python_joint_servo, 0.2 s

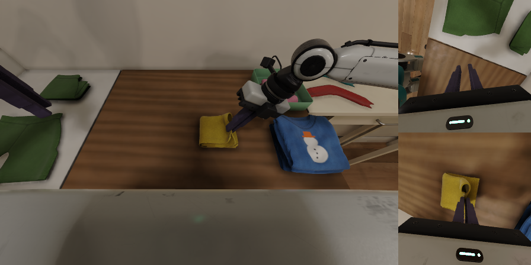R joints 96 53 -100 119 101 -62 63, 392 -109 42, 0 41 -91, 0 -91 -41, 5. L joints 124 80 -99 115 105 -107 -23, 360 386 178, 4 0 -100, 87 50 4, 22. Torso joints 269. Base. Head 0 58. Camera 139 0 423, 53 0 -85, 0 -100 0
right.servo_j([1.673, 0.930, -1.742, 2.082, 1.770, -1.085, 1.092])
right.gripper.move(0.005)
left.servo_j([2.164, 1.388, -1.734, 2.007, 1.825, -1.871, -0.404])
left.gripper.move(0.022)
torso.move(0.269)
base.move(0.000, 0.000, 0.000)
head.move(0.002, 1.018)

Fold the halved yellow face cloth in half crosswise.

right.servo_j([1.662, 0.952, -1.746, 2.083, 1.764, -1.082, 1.070])
right.gripper.move(0.000)
